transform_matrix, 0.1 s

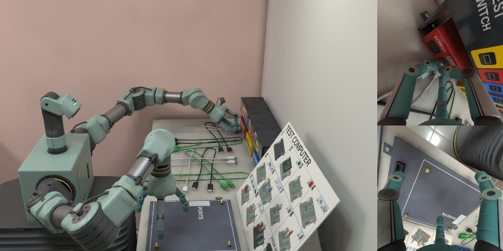R 389 -270 83, 0 0 -100, 0 100 0, 142, tips 0 -82 147, 71 41 147, -71 41 147. L 709 474 29, 79 -4 -61, 60 -4 80, 5, tips 0 5 141, 13 -3 144, -13 0 143. Base. Camera 446 -1232 805, 2 91 -41, 100 -2 0
right matrix: -1.000 0.000 -0.003 0.389 0.000 1.000 0.000 -0.270 0.003 0.000 -1.000 0.083; gripper: 0.142; thumb: 0.000 -0.082 0.147; index: 0.071 0.041 0.147; middle: -0.071 0.041 0.147
left matrix: 0.060 0.604 0.795 0.709 0.998 -0.042 -0.044 0.474 0.007 0.796 -0.605 0.029; gripper: 0.005; thumb: 0.000 0.005 0.141; index: 0.013 -0.003 0.144; middle: -0.013 0.000 0.143
base: 0.000 0.000 0.000

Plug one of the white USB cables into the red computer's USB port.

right matrix: -1.000 0.000 -0.002 0.389 0.000 1.000 0.000 -0.271 0.002 0.000 -1.000 0.083
left matrix: 0.061 0.603 0.796 0.710 0.998 -0.043 -0.044 0.473 0.007 0.797 -0.604 0.030; gripper: 0.009; thumb: 0.000 -0.005 0.134; index: -0.013 0.008 0.126; middle: 0.015 0.007 0.125
